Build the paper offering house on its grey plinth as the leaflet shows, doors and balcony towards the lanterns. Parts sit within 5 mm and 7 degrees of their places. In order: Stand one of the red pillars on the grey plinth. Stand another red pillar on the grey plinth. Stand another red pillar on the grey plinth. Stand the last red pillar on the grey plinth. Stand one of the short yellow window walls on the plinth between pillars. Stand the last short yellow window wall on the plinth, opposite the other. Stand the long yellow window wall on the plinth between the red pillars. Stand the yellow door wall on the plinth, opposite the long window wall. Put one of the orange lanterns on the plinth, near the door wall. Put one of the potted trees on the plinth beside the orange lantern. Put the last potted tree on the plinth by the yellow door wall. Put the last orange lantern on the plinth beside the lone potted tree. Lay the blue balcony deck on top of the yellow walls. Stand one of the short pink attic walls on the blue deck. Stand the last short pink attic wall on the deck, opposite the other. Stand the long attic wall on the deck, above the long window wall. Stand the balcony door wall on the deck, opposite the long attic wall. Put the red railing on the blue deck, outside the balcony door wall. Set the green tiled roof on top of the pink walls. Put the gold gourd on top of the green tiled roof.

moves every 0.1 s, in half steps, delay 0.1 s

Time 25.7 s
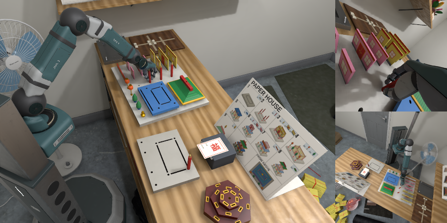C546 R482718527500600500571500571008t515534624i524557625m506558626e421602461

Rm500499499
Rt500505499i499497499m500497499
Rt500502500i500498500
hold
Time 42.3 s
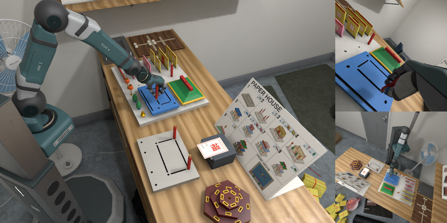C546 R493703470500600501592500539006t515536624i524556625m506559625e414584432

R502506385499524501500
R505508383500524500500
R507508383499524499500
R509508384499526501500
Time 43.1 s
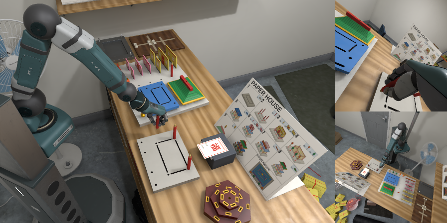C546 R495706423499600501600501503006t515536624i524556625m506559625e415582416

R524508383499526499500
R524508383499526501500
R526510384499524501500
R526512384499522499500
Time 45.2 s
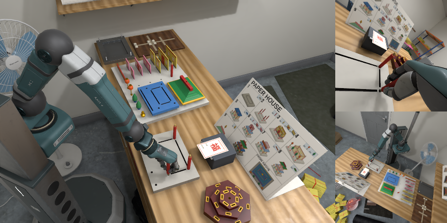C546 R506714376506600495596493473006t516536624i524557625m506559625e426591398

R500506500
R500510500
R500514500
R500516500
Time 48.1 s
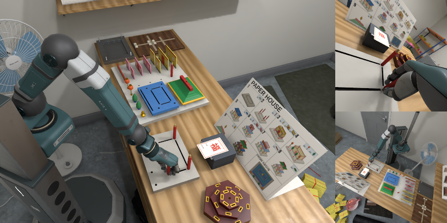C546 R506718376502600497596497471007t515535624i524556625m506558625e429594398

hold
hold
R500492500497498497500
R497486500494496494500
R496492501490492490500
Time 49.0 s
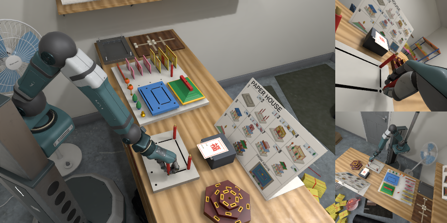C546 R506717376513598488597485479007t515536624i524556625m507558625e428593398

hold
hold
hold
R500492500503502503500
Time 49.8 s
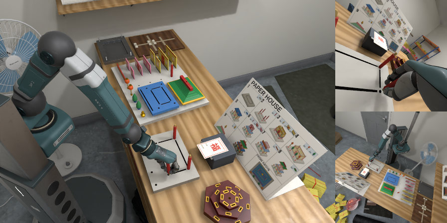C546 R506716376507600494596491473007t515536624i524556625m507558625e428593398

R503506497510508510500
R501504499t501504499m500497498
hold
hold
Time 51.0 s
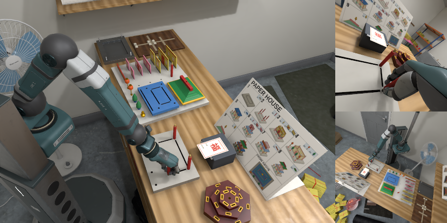C546 R507718376503600502594498465006t516535624i524556625m507558624e429594397

R500510500
hold
hold
hold
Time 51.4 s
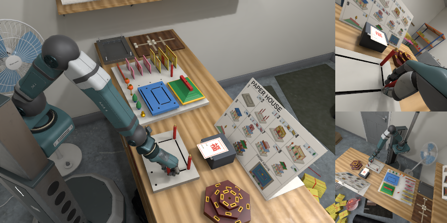C546 R507719376503600501594498466006t516535624i524556625m507557624e430594397

R500496500
R500492500
Rt499505499m500498500
R499496499
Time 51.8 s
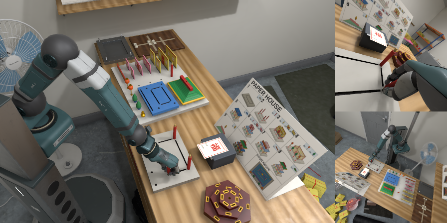C546 R507718376503600501594498466007t516535624i524556625m507558624e429594397

hold
R500500500
hold
R500500500499498501500
R500500500497494503500
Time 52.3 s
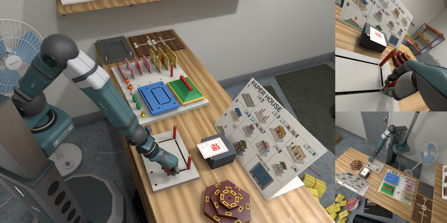C546 R507718376503600501594498466007t515536624i524556625m507558625e429594397

R500500500497494506500
R500500503497494506500
R500500503497494506500
R499502501497494506500
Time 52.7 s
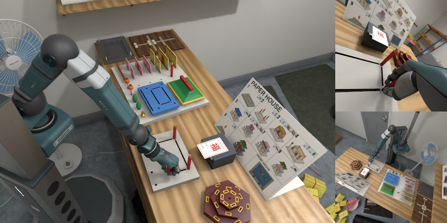C546 R506718376499600499595501470007t515536624i524556625m507558625e429594397

R500504500
R500506500
R500508500
R500508500
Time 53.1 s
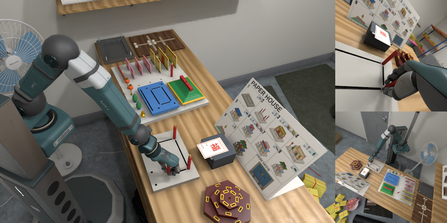C546 R506719376497600498596502472007t515536624i524556625m507558625e430595397

hold
hold
hold
R500508500
R500516500
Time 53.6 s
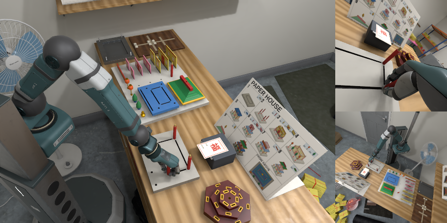C546 R506720376497600498596502472007t515536624i524556625m507558625e431595397

R500514500
hold
hold
Rt500504499i500499500m500499500
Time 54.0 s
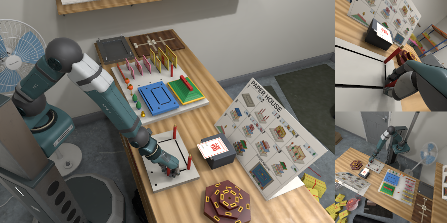C546 R506722376497600498596502472007t515536624i524557626m507558625e432596397

Rt500501500
Rt500499500i500501500m500501500
Rt500497500i500503500m500503500
Rt500495500i500506500m500505500
Rt500493500i500509500m500508500
Rt500495500m500505500
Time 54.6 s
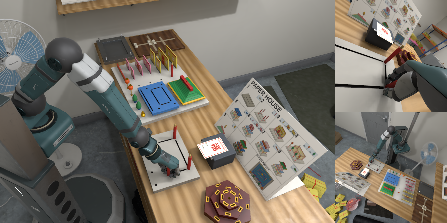C546 R506722376497600498596502472014t515532625i524560625m507562625e432596397

Ri500506500m500502500
R500496500
R500480500i500499500
R500460500
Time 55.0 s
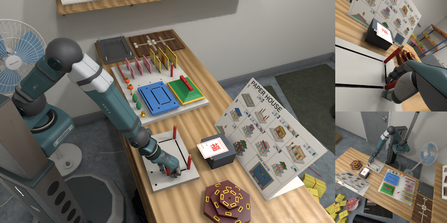C546 R506722376497600498596502472023t515528625i524567625m507566625e431595397

R500436500
R499420501
R499410504
R500414514500496500500
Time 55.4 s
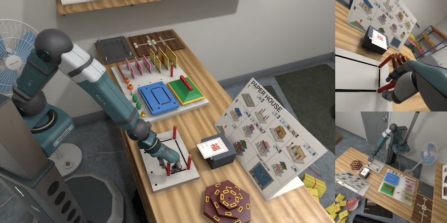C546 R506707376497600498596502472023t515528625i524565625m507565625e421587400

R504434547500490500500
R505458582500484500500
R505478602500480500500
R505492610500478500500
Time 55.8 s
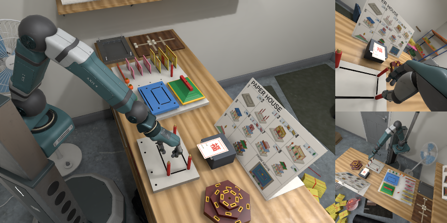C546 R507695388498600498598501481023t515528625i524565625m507565625e414583407

R505498613500478500500
R507502615501478501500
R507500615501478499500
R505500616501478499500
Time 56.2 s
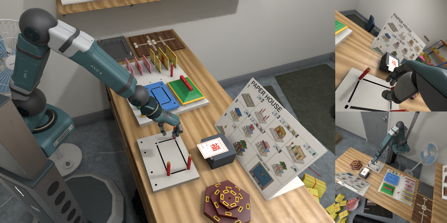C546 R508694411498600498600502497023t515528625i524565625m507565625e414582413

R504500615501478499500
R504500615501478501500
R505500616501478501500
R505498616501478499500
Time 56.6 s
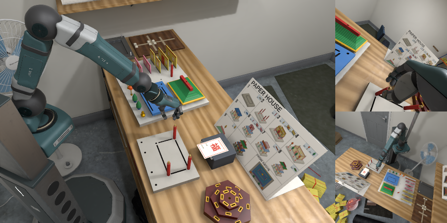C546 R509694434499600498599502514023t515528625i524565625m507565625e416583420

R504500615501478499500
R504500615501478499500
R504500615501480499500
R504498615503480500500
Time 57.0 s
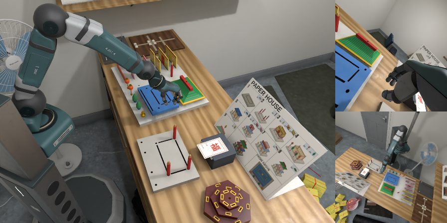C546 R511694457500600498595501530023t515528625i524565625m507565625e419586428

R504498615501482501500
R503500613501482501500
R503500613501482499500
R504498612501482499500
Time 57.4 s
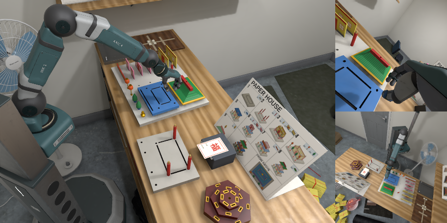C546 R512694481499600498590502543023t515528625i524565625m507565625e423590437

R504498612501484499500
R504500612501484499500
R503500613501486499500
R501498612503486500500
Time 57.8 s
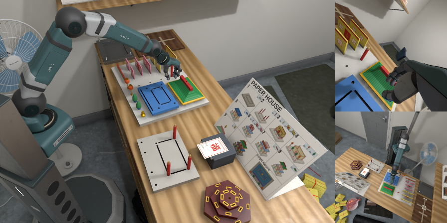C546 R513694504500600498584501554023t515528625i524565625m507565625e426598447

R503498610503486500500
R504500609501488499500
R503502607501488499500
R501506600501490499500
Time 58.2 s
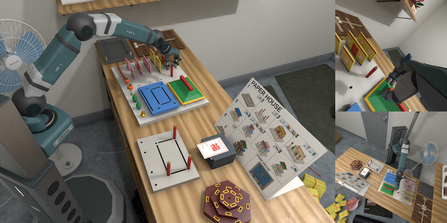C546 R514694527500600499579501562023t515528625i524565625m507565625e430608458

R501514575501492499500
R501522547501496499500
R500516523
R499506507501500499500
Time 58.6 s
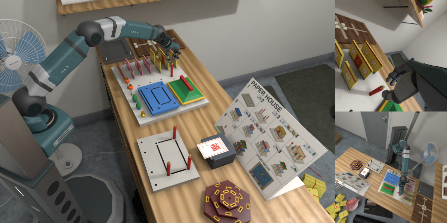C546 R515697541500600500575501566023t515528625i524565625m507565625e432617464

R500500500
hold
R500502500
R499516499
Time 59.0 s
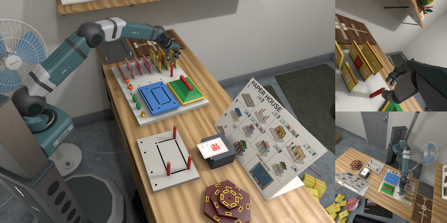C546 R515697542500600500575500566023t515528625i524565625m507565625e432617464

R499532496
R500554497
R500566500
R500568500
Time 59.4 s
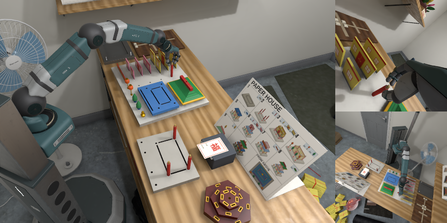C546 R515706541500600500575500566023t515528625i524565625m507565625e434621466

R500558500
R500544500
R500532500
R500516500
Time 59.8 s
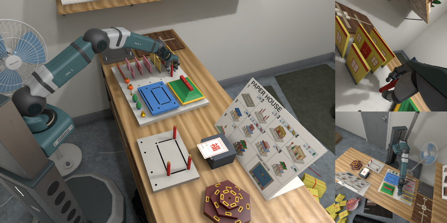C546 R515717541500600500575500566023t515528625i524565625m507565625e436626467

R500504500
hold
Rt500506500i500495500m500495500
hold
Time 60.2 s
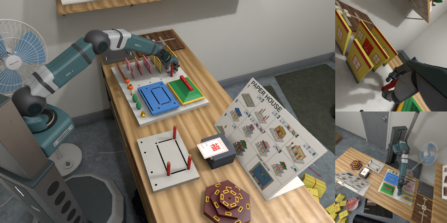C546 R515718541500600500575500566021t515529625i524564625m507565625e436627467

Ri500495500m500495500
Rt500505500i500494500m500495500
Rt500502499i500499499m500499499
Rt500506498i499497499m499497499
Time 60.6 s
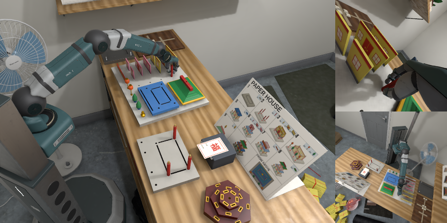C546 R515718541500600500575500566009t515535625i524558625m507559625e436627467

Rt500504498i499499499m499499499
Rm500498500
Rt500502500
hold
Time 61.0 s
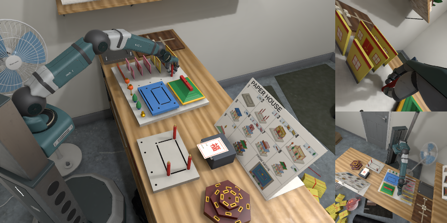C546 R515718541500600500575500566008t515536624i523558625m506559625e436627467

Rm500498499
R500492500
R500476500
R497458489
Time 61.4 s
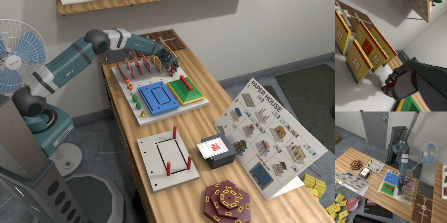C546 R515716541500600500575500566008t515536624i523558625m507559625e435625467

R494444469500504500500
R490444442500506500500
R485456414500508500500
R482472397499512501500t499504499i500498500m500498499
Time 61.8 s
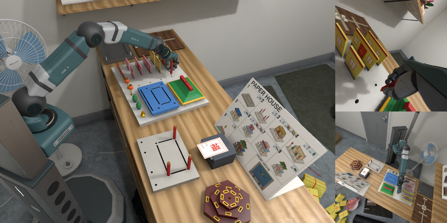C546 R512705530501600501578499563008t515536624i523558625m507559625e431611460

R482482388499514501500
R482490388499514501500
R480496387499514501500t500504499m500497499
R482498385499514501500
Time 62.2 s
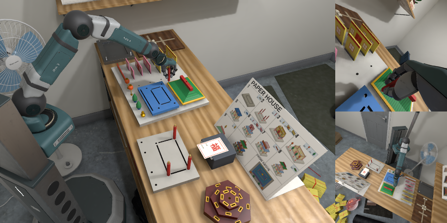C546 R508703506500600501584499554007t515536624i524557625m507559625e426598448

R483500384499516501500
R483500384499516501500
R483500384499516501500
R483500384499518501500
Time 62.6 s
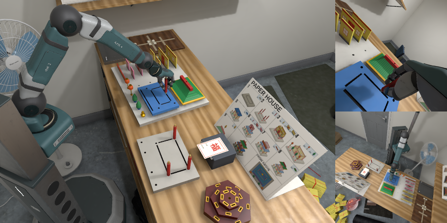C546 R504703482501600501590499544007t515536624i524557625m507559625e422590437

R483500384499520501500
R483500384499520501500
R485500383499522501500
R483500381499522501500
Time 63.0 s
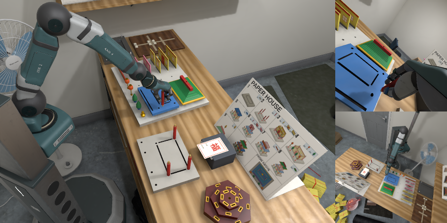C546 R500702459500600501595500530007t515536624i524557625m507559625e417585428

R483500381499522501500
R483504381499524501500
R483510381500526500500
R485520385499524499500
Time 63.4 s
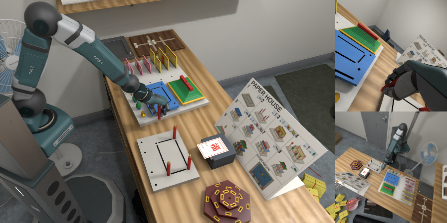C546 R495703435500600501599500512007t515536624i524557625m507559625e413582420

R485530391497524500500
R487540411499520501500
R493546442499512501500
R497538469
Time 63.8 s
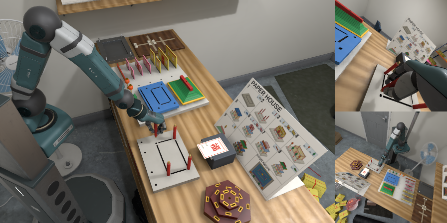C546 R493711418500600500600500499007t515536624i524557625m507559625e417584415

R500518486499502499500
hold
hold
hold
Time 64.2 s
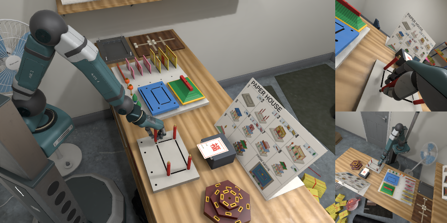C546 R493713416500600500600500498007t515536624i524557625m507559625e419585414

R500502500500500497500
R500504500501502496500
R500506500
R500508500
R500510500
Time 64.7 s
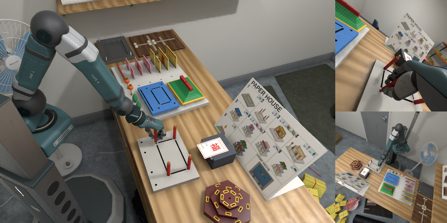C546 R493714416502600500600498497007t515536624i524557625m507559625e420585414

R500514500
R500516500
R500514500
R500508500
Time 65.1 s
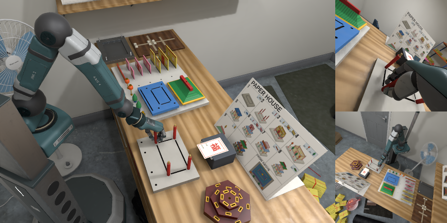C546 R492717416502600500600498497007t515536624i524557625m507559625e423587414

hold
hold
Rt501502500m500499500
Rt500499500i500499500m500499500
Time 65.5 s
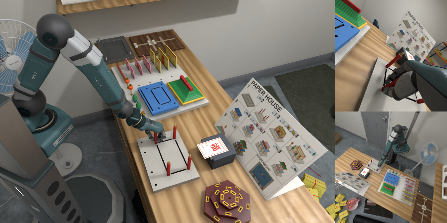C546 R493718416502600500600498497007t515536624i524557625m507559625e423587414

Rt500498500i500502500m500502500
Rt500496500i500505500m500504500
Rt500493500i500508500m500507500
Rt500494500
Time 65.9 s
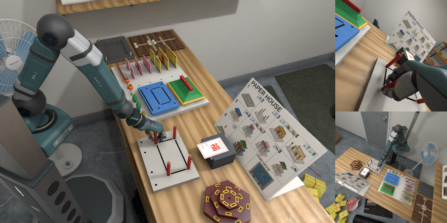C546 R493718416502600500600498497013t515533624i524560625m507562625e423587414

Rm500503500
Rt500499500
R500492500
R500478500
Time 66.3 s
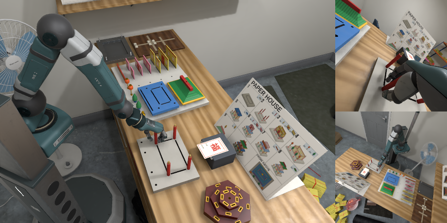C546 R493718416502600500600498497022t515528624i524565625m507566625e423587414

R500460500
R500444500
R500432500
R500428500
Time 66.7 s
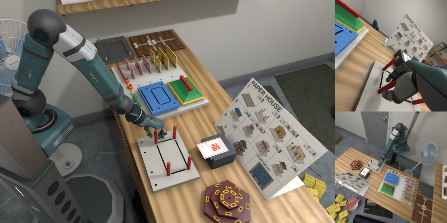C546 R493708416502600500600498497022t515528624i524565625m507566625e413581414

R500436500
R501452501
R501470501
hold
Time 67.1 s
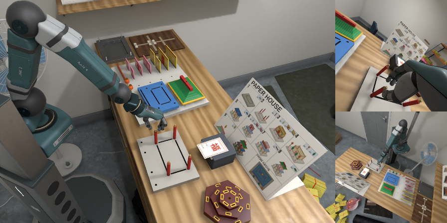C546 R493696416503600500600497497022t515528624i524565625m507566625e404578414

R500498500
hold
hold
Rt504502500i500505501
Rt528514497i502522501m500512503
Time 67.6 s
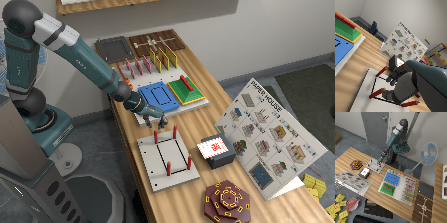C546 R493695416502600500600498497022t516529625i524566625m507566625e404578414

Rt546533485i503550492m500543503
Rt546549469i502560480m498572488
Rt521557457i501550476m497568476
Rt496547462i500527482m498544474
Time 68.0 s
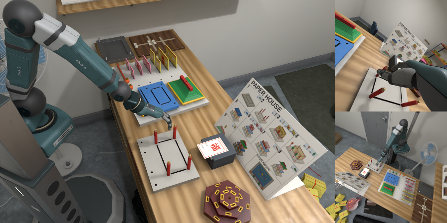C546 R493695416502600500600498497041t571576596i527629610m505634618e404578414

Rt487527477m499518485
Rt491509494i498499501m500505496
Rt498494505i493478517m499480515
Rt495479513i490445526m499431520
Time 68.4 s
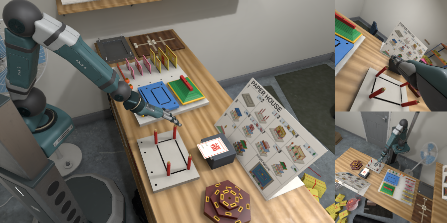C546 R493695416502600500600498497025t559601577i524633608m504647608e404578414

Rt484466512i493421519m501401488
Rt472457503i498433505m502420458
Rt471462494i501461497m504461452
Rt479476495
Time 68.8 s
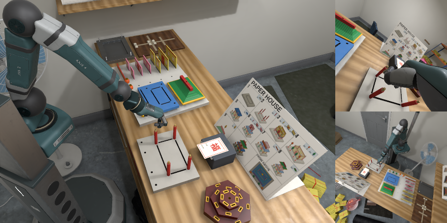C546 R493695416502600500600498497000t533557586i517550625m506546584e404578414

Rt490489496i500498499
Rt492495496
R503498489499502499500t496498497m500500499
R509496472499506496500t498500497i500501500
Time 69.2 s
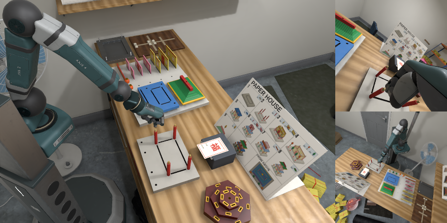C546 R493695415503600500600497497000t522544583i518547624m506543575e404578414

R516496448500512492500t499500498i499502501
R523494424499518487500t499501498i499502501
R527492405499520484500
R530492397496522484500
